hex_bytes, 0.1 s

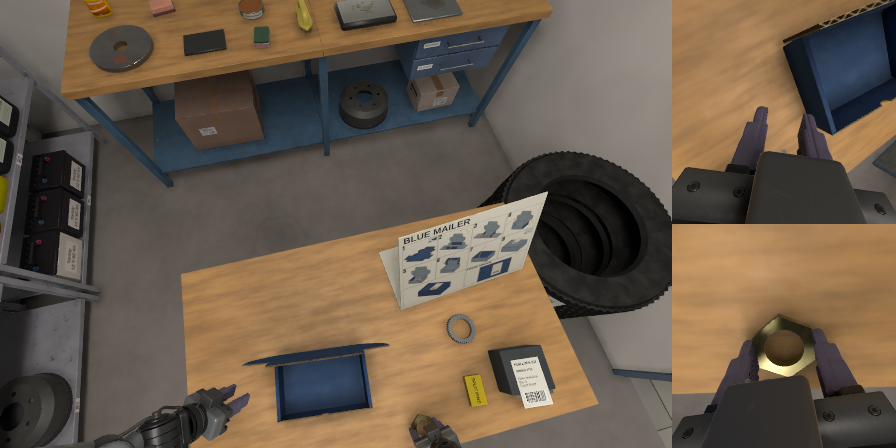R 238 981 -209, -6 99 16, 94 0 35, 56. L -239 858 -114, 39 89 22, 86 -28 -42, 34. Base. Camera 997, 0 93 36, 100 0 0

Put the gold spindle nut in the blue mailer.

80A8007C7800800800820800800800800800800A3B800800800
